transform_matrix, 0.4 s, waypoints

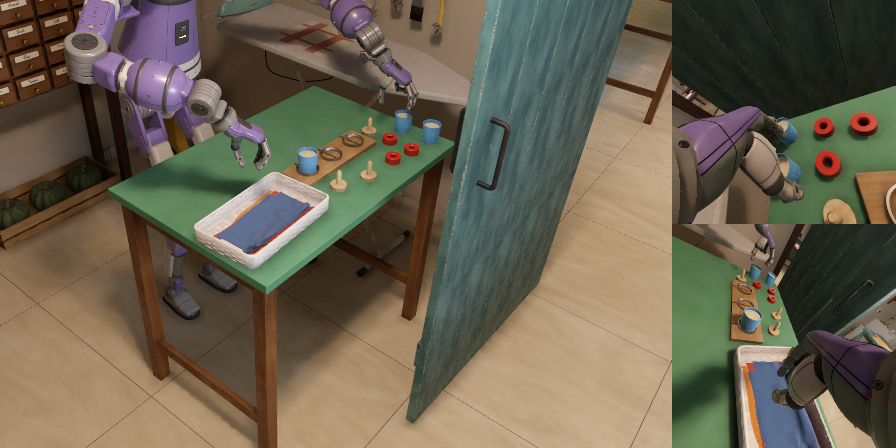R 523 -200 952, 0 0 -100, 56 83 0, 21, tips 15 29 124, 21 64 125, 4 65 125, -13 65 122. L 569 395 918, 0 0 -100, -91 -41 0, 73, tips 15 -3 124, 23 -91 126, 6 -91 126, -10 -40 66. Base. Camera 1549 -1184 1853, -47 63 -61, 77 63 5
right matrix: -0.827 0.562 0.003 0.523 0.562 0.827 -0.004 -0.200 -0.005 -0.002 -1.000 0.952; gripper: 0.021; thumb: 0.015 0.029 0.124; index: 0.021 0.064 0.125; middle: 0.004 0.065 0.125; ring: -0.013 0.065 0.122
left matrix: 0.405 -0.914 -0.003 0.569 -0.914 -0.405 -0.004 0.395 0.002 0.005 -1.000 0.918; gripper: 0.073; thumb: 0.015 -0.003 0.124; index: 0.023 -0.091 0.126; middle: 0.006 -0.091 0.126; ring: -0.010 -0.040 0.066
base: 0.000 0.000 0.000

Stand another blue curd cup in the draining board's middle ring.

right matrix: -0.827 0.562 0.002 0.523 0.562 0.827 -0.004 -0.200 -0.004 -0.002 -1.000 0.952; thumb: 0.015 0.028 0.124; index: 0.021 0.065 0.125
left matrix: 0.450 -0.893 -0.002 0.576 -0.893 -0.450 0.001 0.443 -0.002 0.001 -1.000 0.888; index: 0.023 -0.090 0.126; middle: 0.006 -0.090 0.125
